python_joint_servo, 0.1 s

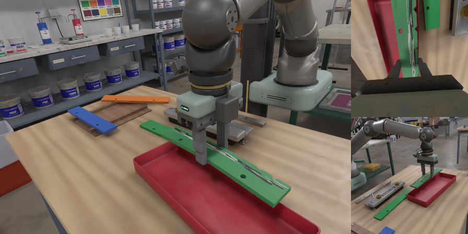R joints 81 55 -5 50 4 76 -78, 121 -683 96, 0 1 -100, 12 99 1, 46. Torso joints 335. Base. Camera 329 -962 341, -65 61 -44, 71 70 -9
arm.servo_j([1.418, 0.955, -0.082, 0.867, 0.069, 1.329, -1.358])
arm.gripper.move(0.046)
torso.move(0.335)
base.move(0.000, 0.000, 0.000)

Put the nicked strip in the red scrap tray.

arm.servo_j([1.435, 1.092, -0.082, 0.598, 0.074, 1.449, -1.343])
arm.gripper.move(0.036)
